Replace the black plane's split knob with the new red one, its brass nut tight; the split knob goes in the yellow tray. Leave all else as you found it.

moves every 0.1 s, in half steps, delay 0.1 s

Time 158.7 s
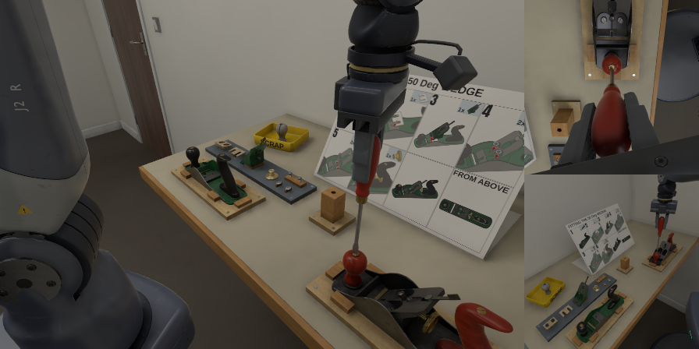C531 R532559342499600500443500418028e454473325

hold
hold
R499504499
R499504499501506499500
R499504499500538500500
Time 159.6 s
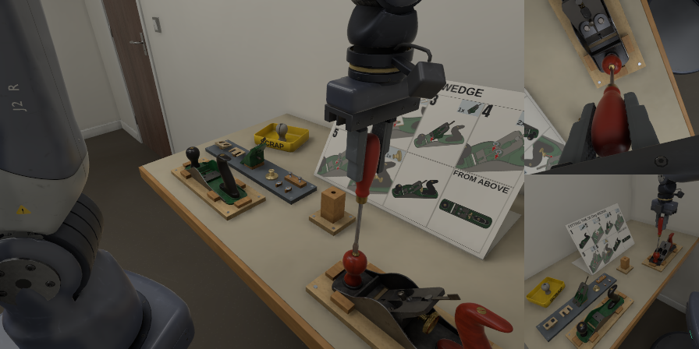C531 R531559342500600500405500468028e454473325

R500504500501592501500
R500504500501596501500
R500504500501594501500
R499504499500594500500
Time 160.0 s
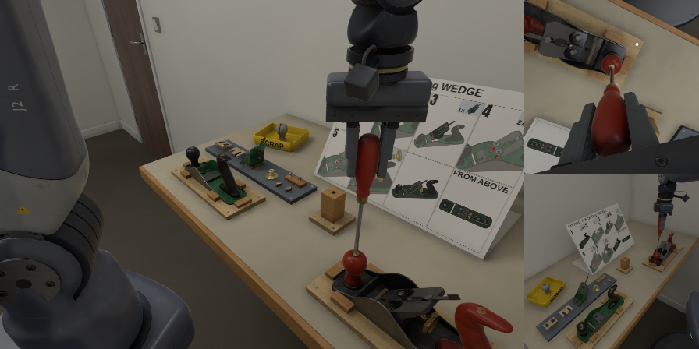C531 R532559342500600500406500535028e454473324

R499504499500594500500
R499504499501594501500
R500504500500596503500
R499504501500594503500
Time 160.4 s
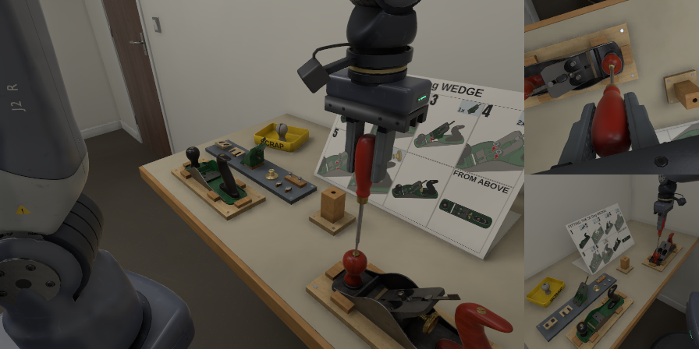C531 R532559342500600500452500588028e454473325

R497504500501592501500
R497504500501594501500
R497504500501594501500
R499504501501594501500
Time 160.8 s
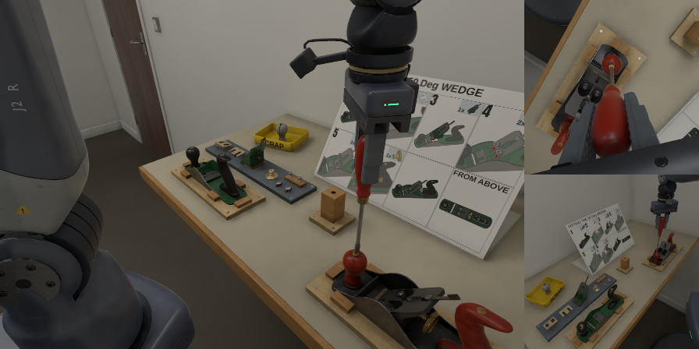C531 R531559342500600500518500598028e454473325

R499504501501596501500
R500504500501594501500
R500504500501594501500
R499504501500594500500
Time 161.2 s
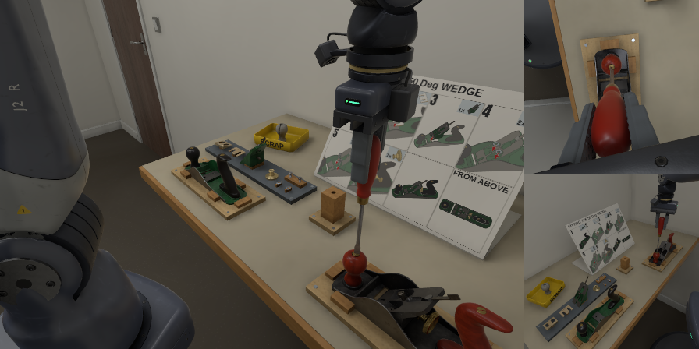C531 R532559342500600500578500563028e454473325

R499506501500594500500
R497506500500594500500
R499506499503594500500
R499506499501594501500
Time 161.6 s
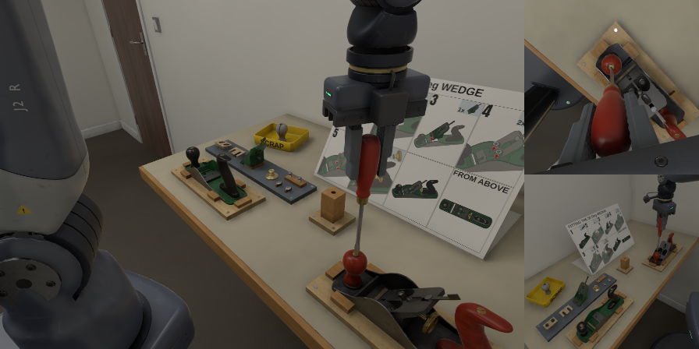C531 R531559342500600500600500499028e454473325

R500506500500596500500
R499506501500594500500
R500506500500594500500
R500506500500596500500
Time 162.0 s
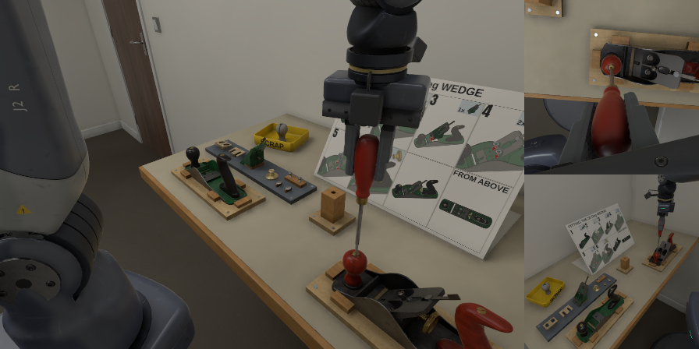C531 R531559342500600500576500435028e454473325

R500506500500586500500
R500506500500552500500
hold
hold
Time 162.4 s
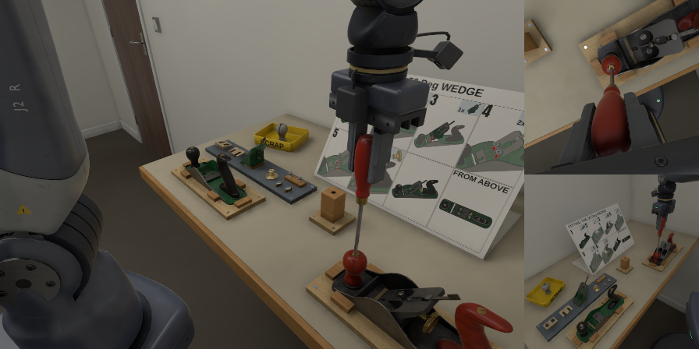C531 R531559342500600499544500410028e454473325

R499504499
R499494499
R499486499500494500500
R500486500500456500500
R499492501501416499500
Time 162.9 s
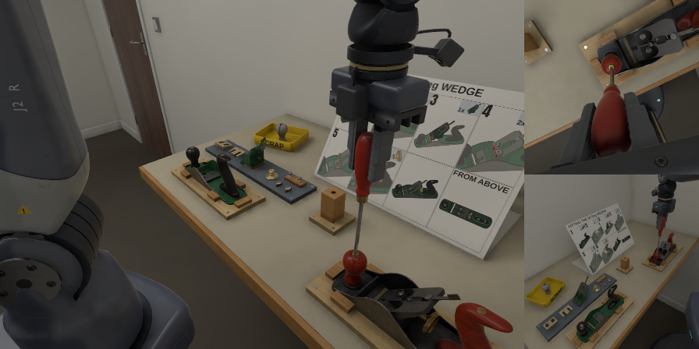C531 R531557342500600499549500413028e453473325

R500498500501398499500
R499498499500394500500
R500500500500394500500
R500498500501392499500
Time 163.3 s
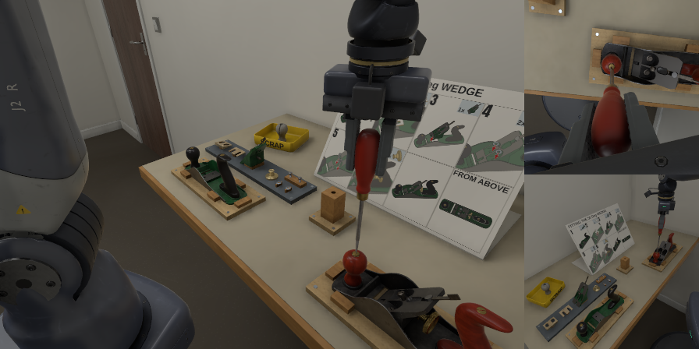C531 R531557342500600500596500471028e453473324

R500500500501394499500
R499498499500392500500
R499500499500394500500
R500500500500394500500
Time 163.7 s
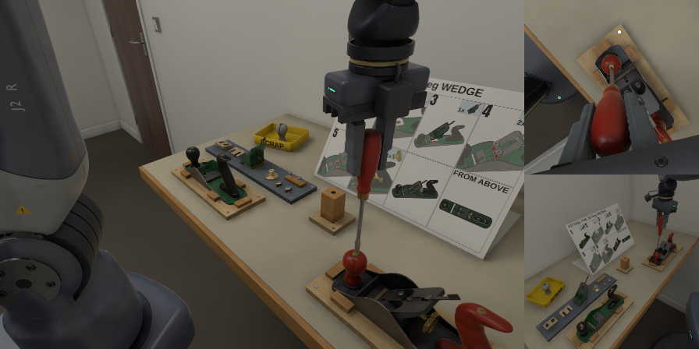C531 R531557342500600500588500548028e453473324

R500498500499394499500
R500498500500392497500
R499498501501392499500
R499500499500392500500
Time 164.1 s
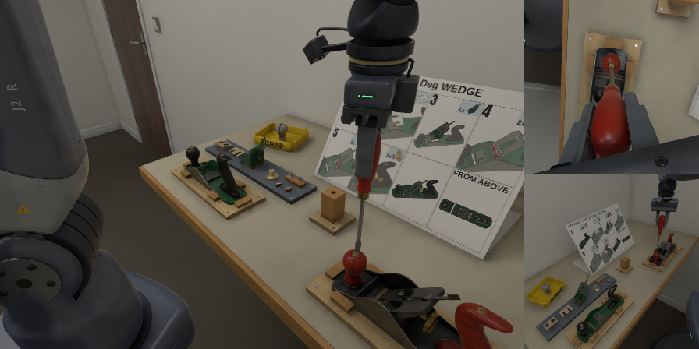C531 R531557342501600500527500596028e453473324

R499500499500394500500
R500500500500402500500
R500498500500438500500
hold
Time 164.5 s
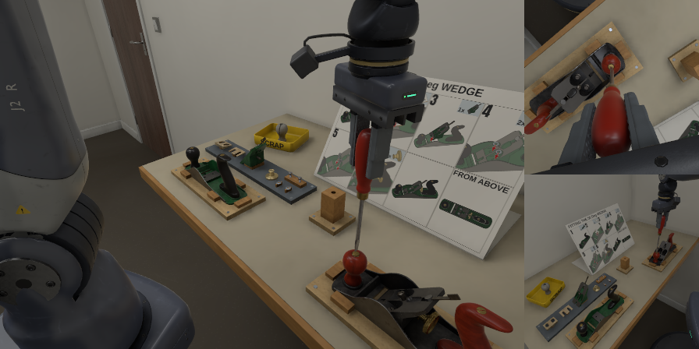C531 R531557342500600500455500589028e453473324

hold
hold
R499502499
R500506497
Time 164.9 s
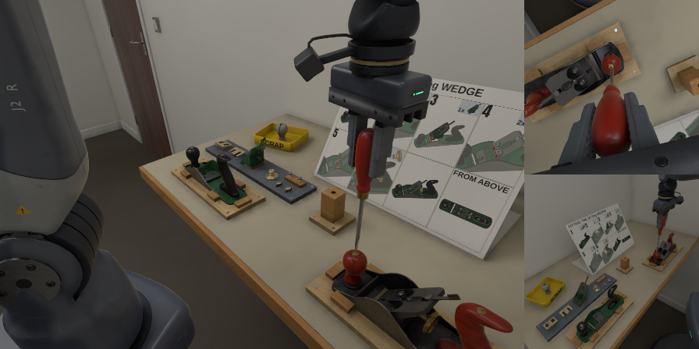C531 R531557342500600500452500588028e453473324

R500506497499498499500
R500504497
R499504499500500500500
hold
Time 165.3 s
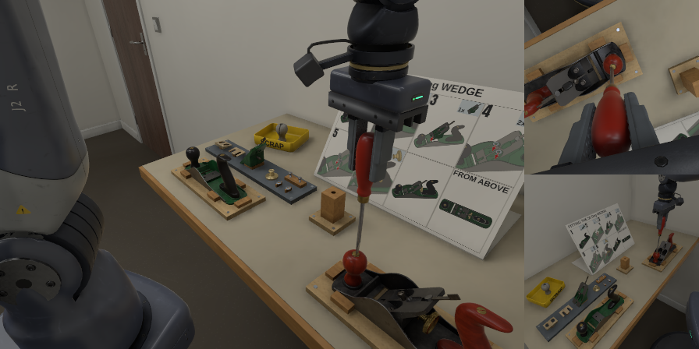C531 R531558342500600500451500587028e453473324

R499502499
R499504499
R500498500
hold
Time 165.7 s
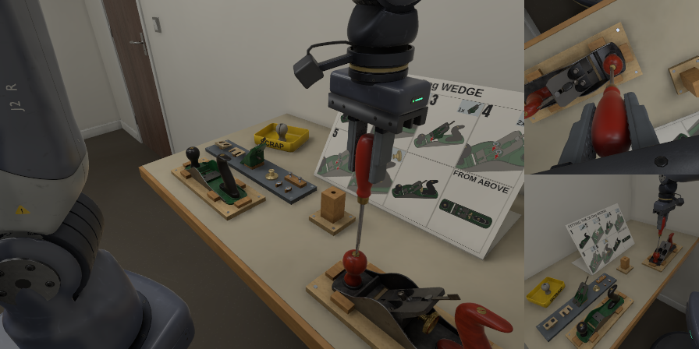C531 R531558342500600500451500587028e453473324

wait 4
R499500499
R499502499
R499500501
R497500503
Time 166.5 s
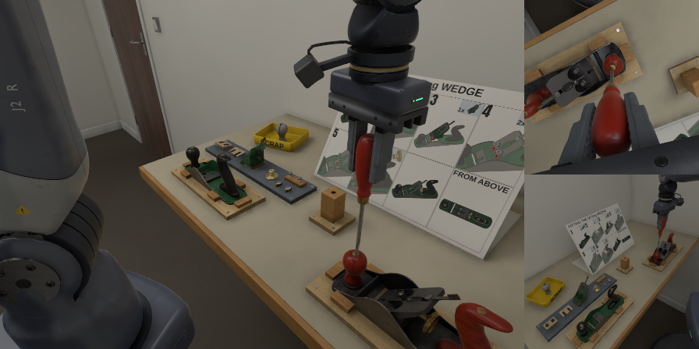C531 R531558342500600500451500587028e453473324

R497500503
R497500503
R497500503
R497500503
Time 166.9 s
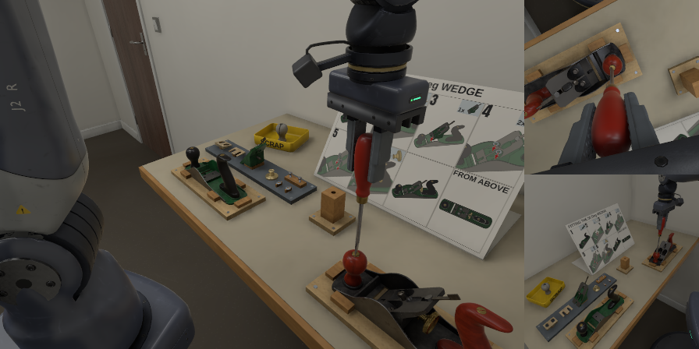C531 R531558342500600500451501587028e453473324

R499500504
R497500506
R497498503501504501500
R499498501501506501500
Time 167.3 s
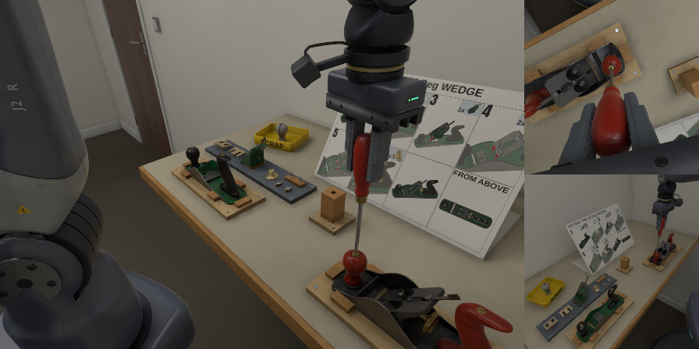C531 R531559343501600499452501588028e453473325

R500498500
R500500497501502501500
R501502496
R501504496
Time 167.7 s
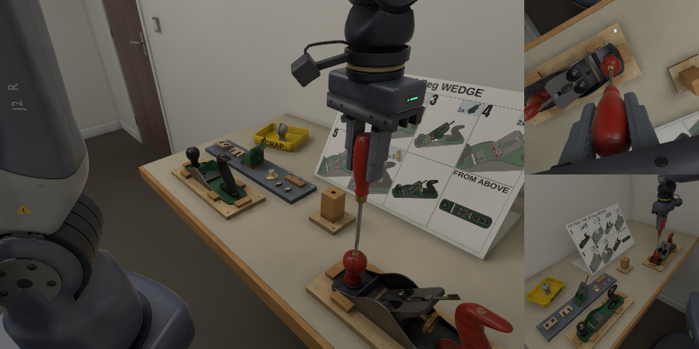C531 R531559343500600500454500589028e453473325

hold
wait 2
R500504500
R500506500500506500500
R500508500500538500500
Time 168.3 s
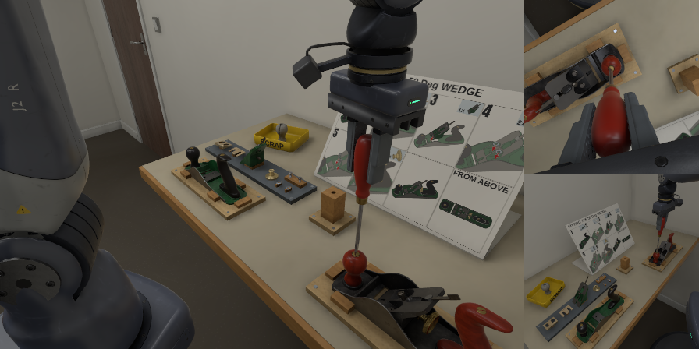C531 R531559342500600500455500589028e454473325

R500508500500574500500
R500510500500590500500
R500510500500596500500
R500508500499596501500
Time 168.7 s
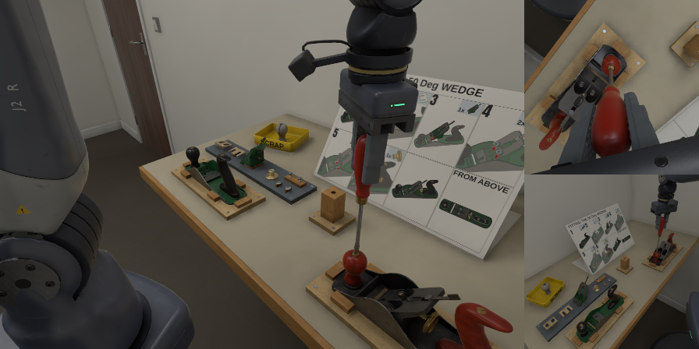C531 R531559342500600500506500600028e454473324

R500508500499594501500
R499510499499592501500
R499510499499596501500
R499510499499594501500
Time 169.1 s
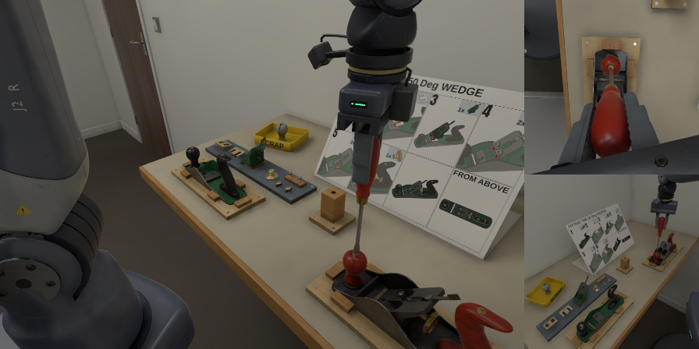C531 R531559342500600500569500573028e454473325

R499510499499594501500
R499510499500594503500
R499510499500590503500
R499510501499566501500
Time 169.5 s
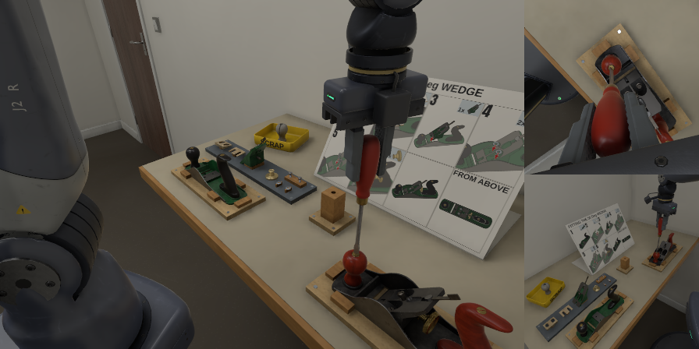C531 R531559342500600500599500512028e454473325

R497510500499542501500
R497512500500532500500
R499512499501530501500
R500510500500528503500
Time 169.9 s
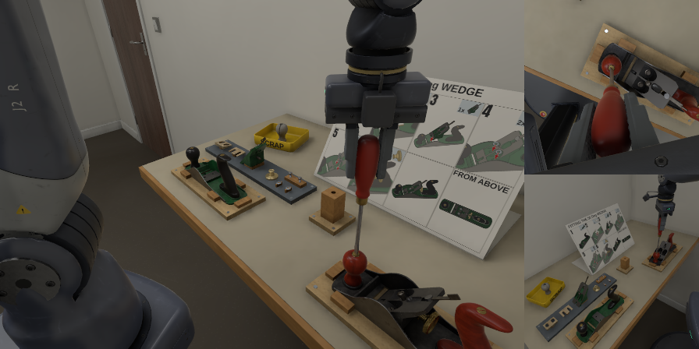C531 R531559342501600500598499479028e454473324

R500512500500528503500
R497512500499530501500
R497510500500530500500
R497510500500528500500
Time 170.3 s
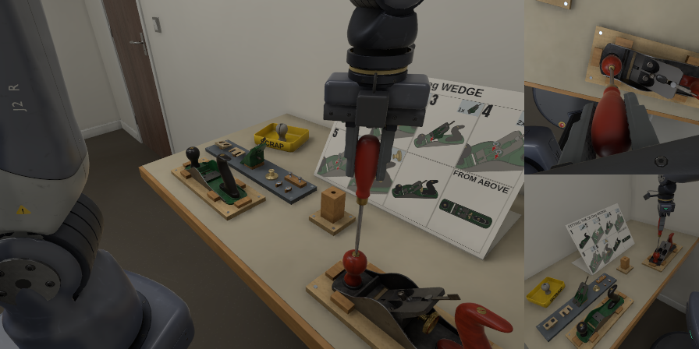C531 R531559342500600500591500460028e454473325

R500512500500528503500
R500512500500522503500
R500510500499516501500
R499510499500514500500
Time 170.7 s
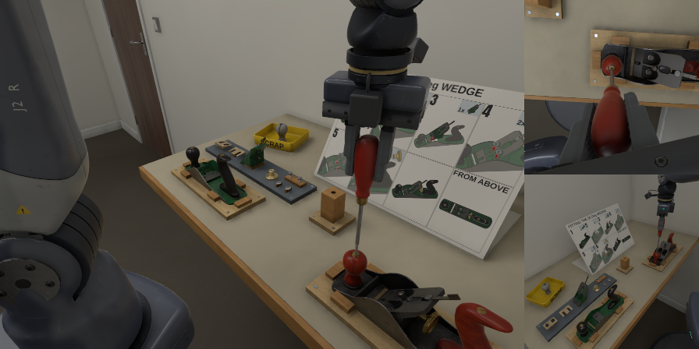C531 R531559342500600500584500445028e454473325

R499512499500512500500
R499512499500512500500
R497510500500512503500
R497512500500512503500
